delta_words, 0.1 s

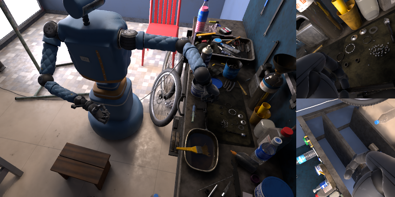R -234 854 616, 83 -53 -19, 36 76 -54, 20, tips 17 21 108, 26 72 109, 6 44 75, -13 40 67. L 326 791 645, -15 99 0, -97 -15 -19, 0, tips 17 -36 107, 24 -52 109, 6 -45 64, -14 -42 57. Camera 876, 0 76 65, 100 0 0

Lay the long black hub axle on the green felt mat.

R right 0 open 1t500499500i500500500m500500500r500500500 L right 32 down 18 near 7 tipaway 0 open 1t504486494i499516486m500500500r500500500
